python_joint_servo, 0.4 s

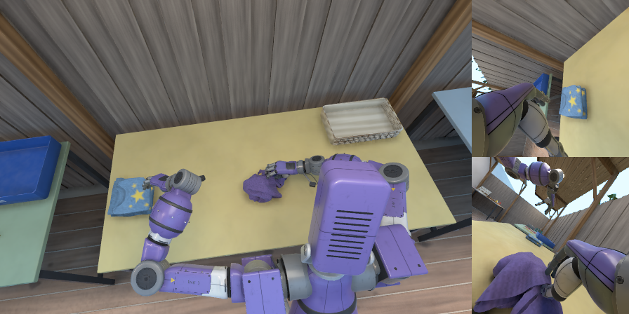R joints -66 147 66 89 15 22 60, 524 57 848, 10 57 -82, 14 81 58, 20, tips 15 26 124, 21 60 126, 4 63 125, -12 64 122. L joints 142 86 -95 117 -133 109 -132, 416 517 1052, -26 43 -86, -76 -64 -9, 96, tips 15 12 123, 21 -106 124, 4 -106 125, -13 -107 122. Torso joints 366. Base. Camera 37 216 1943, 49 0 -87, -11 -99 -6
right.servo_j([-1.153, 2.558, 1.156, 1.560, 0.266, 0.384, 1.047])
right.gripper.move(0.020)
right.move_thumb(0.015, 0.026, 0.124)
right.move_index(0.021, 0.060, 0.126)
right.move_middle(0.004, 0.063, 0.125)
right.move_ring(-0.012, 0.064, 0.122)
left.servo_j([2.480, 1.494, -1.654, 2.044, -2.329, 1.904, -2.311])
left.gripper.move(0.096)
left.move_thumb(0.015, 0.012, 0.123)
left.move_index(0.021, -0.106, 0.124)
left.move_middle(0.004, -0.106, 0.125)
left.move_ring(-0.013, -0.107, 0.122)
torso.move(0.366)
base.move(0.000, 0.000, 0.000)

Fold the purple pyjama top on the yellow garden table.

right.gripper.move(0.005)
right.move_thumb(0.015, 0.033, 0.124)
right.move_index(0.021, 0.050, 0.125)
right.move_middle(0.004, 0.055, 0.125)
right.move_ring(-0.012, 0.056, 0.122)
